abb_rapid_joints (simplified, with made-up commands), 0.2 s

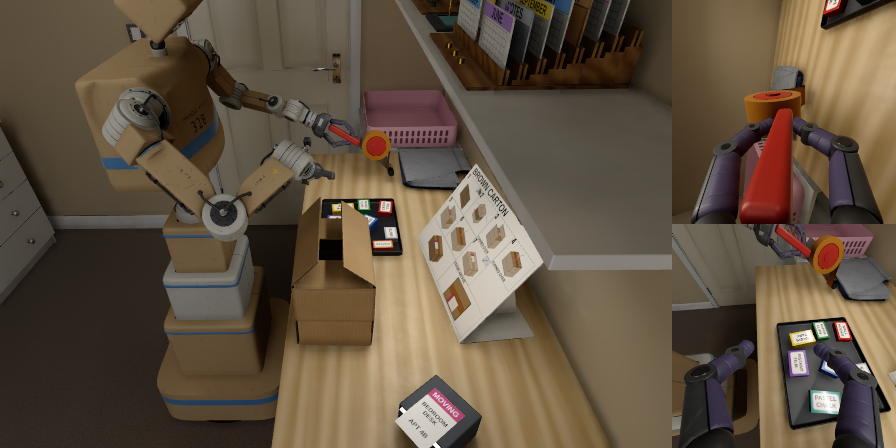R joints 49 30 -42 103 -71 -8 148, 409 -44 225, 14 78 -62, 99 -17 1, 70, tips 0 -44 146, 0 43 147. L joints 5 47 -22 108 -6 -31 66, 520 335 165, 89 -15 -42, -45 -20 -87, 15, tips 0 15 145, 0 -16 146. Torso joints 579. Base. Camera 487 -1161 872, -1 80 -60, 100 0 -2
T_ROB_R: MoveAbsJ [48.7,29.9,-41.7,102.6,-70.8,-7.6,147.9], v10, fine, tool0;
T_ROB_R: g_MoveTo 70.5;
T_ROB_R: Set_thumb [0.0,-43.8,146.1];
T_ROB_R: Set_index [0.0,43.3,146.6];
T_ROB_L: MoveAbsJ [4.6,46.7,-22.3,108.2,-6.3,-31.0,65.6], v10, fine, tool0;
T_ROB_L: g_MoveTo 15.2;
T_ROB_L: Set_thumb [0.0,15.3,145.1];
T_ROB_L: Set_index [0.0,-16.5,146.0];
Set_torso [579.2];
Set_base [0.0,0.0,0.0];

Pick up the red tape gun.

T_ROB_R: g_MoveTo 70.4;
T_ROB_R: Set_thumb [0.0,-43.7,146.1];
T_ROB_R: Set_index [0.0,43.0,146.6];
T_ROB_L: MoveAbsJ [13.4,53.0,-23.2,104.6,-22.1,-23.8,67.5], v200, fine, tool0;
T_ROB_L: g_MoveTo 0.7;
T_ROB_L: Set_thumb [0.0,-10.0,131.6];
T_ROB_L: Set_index [0.0,20.5,123.9];
